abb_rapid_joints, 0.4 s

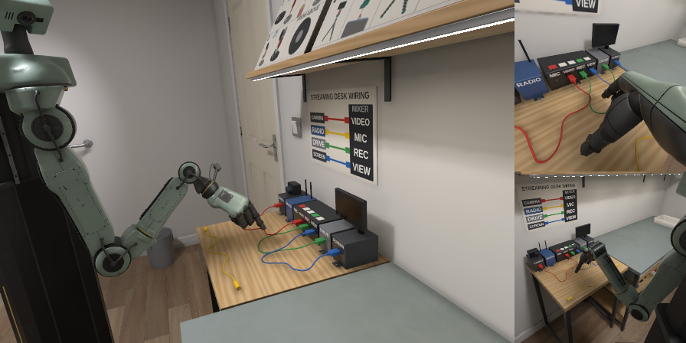R joints -54 5 128 -23 -95 66, 426 373 76, 8 45 -89, 98 -21 -2, 78, tips 20 -12 148, 20 119 150, 8 52 89, -13 48 80. Torso joints 556. Base. Camera 939 -498 504, -45 86 -24, 89 44 -10
MoveAbsJ [-53.9,4.8,128.5,-23.0,-94.8,65.5], vmax, fine, tool0;
g_MoveTo 78.0;
Set_thumb [19.8,-11.6,147.8];
Set_index [19.9,118.8,150.3];
Set_middle [8.2,52.1,89.3];
Set_ring [-13.4,48.4,79.5];
Set_torso [556.5];
Set_base [0.0,0.0,0.0];

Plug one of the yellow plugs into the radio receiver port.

MoveAbsJ [-53.7,-1.3,133.9,-10.8,-89.9,51.3], vmax, fine, tool0;
g_MoveTo 55.7;
Set_thumb [18.9,7.8,148.7];
Set_index [20.0,109.8,149.3];
Set_middle [8.2,52.2,89.3];
Set_ring [-13.3,48.4,79.6];
Set_base [0.2,0.0,0.0];
